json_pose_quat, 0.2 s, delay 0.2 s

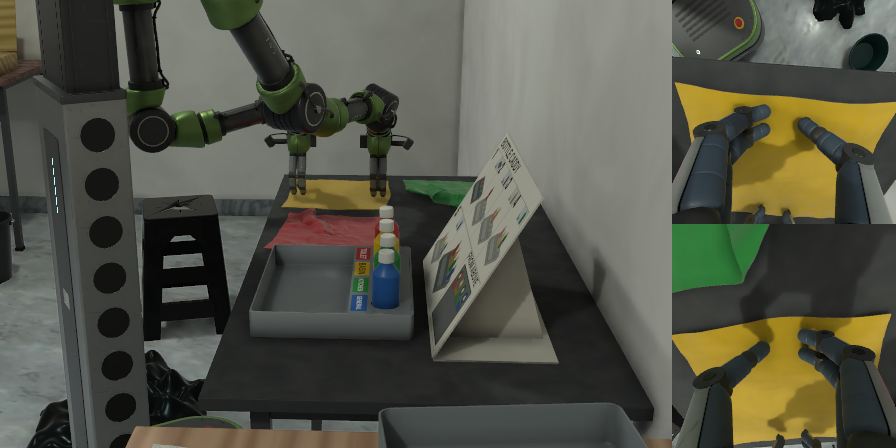R 623 118 23, 0 -1 -100, -54 -84 1, 30, tips 0 -24 146, 12 23 147, -12 23 147. L 458 226 23, -1 -1 -100, 54 84 -1, 30, tips 0 24 145, 12 -23 147, -12 -22 147. Base. Camera -511 -1743 654, 45 83 -32, 88 -48 0
{"right": {"position": [0.623, 0.118, 0.023], "rotation": [0.007, 0.959, -0.282, 0.001], "gripper": 0.030, "thumb": [0.000, -0.024, 0.146], "index": [0.012, 0.023, 0.147], "middle": [-0.012, 0.023, 0.147]}, "left": {"position": [0.458, 0.226, 0.023], "rotation": [0.005, -0.284, -0.959, 0.005], "gripper": 0.030, "thumb": [0.000, 0.024, 0.145], "index": [0.012, -0.023, 0.147], "middle": [-0.012, -0.022, 0.147]}, "base": [0.000, 0.000, 0.000]}

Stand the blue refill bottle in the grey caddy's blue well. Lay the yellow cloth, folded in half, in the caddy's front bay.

{"right": {"position": [0.623, 0.118, 0.013], "thumb": [0.000, -0.024, 0.145], "index": [0.012, 0.024, 0.147]}, "left": {"position": [0.457, 0.226, 0.014], "middle": [-0.012, -0.023, 0.147]}}
